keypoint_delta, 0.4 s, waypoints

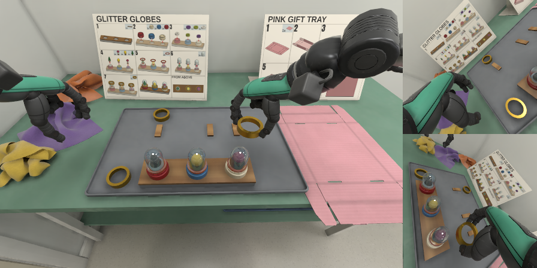R 112 269 277, 0 100 -1, -70 0 71, 50, tips 15 14 124, 24 79 126, 6 80 125, -10 42 56, -22 41 51. L -281 253 263, 0 100 0, -16 0 -99, 55, tips 15 -11 124, 24 -82 126, 6 -81 125, -10 -40 66, -21 -39 60. Base. Head 0 35. Camera 418, 0 73 68, 100 0 0

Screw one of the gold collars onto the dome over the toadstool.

R479520456494500512507501482t501518497i499491499m500490498r500500500l501499500 L500500500499501496501501505t500501500i500500500l500500500 B500500500 E499500
